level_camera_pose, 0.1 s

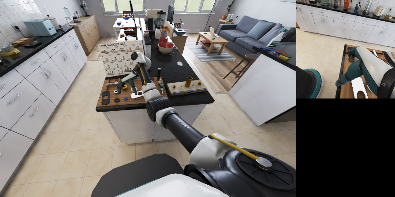R -139 470 471, -5 89 -45, -99 0 10, 96, tips 15 -12 123, 21 106 124, 4 103 125, -12 105 122, -28 104 102. Base. Head -17 48. Camera 610, 0 75 67, 100 0 0
R465618368495589455401500510096t500500500i500500500m500500500r500500500l500500500 B500500500 E500500

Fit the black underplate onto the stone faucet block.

R465617368495589455401500510075i495500500m501445465r502437471l505448499
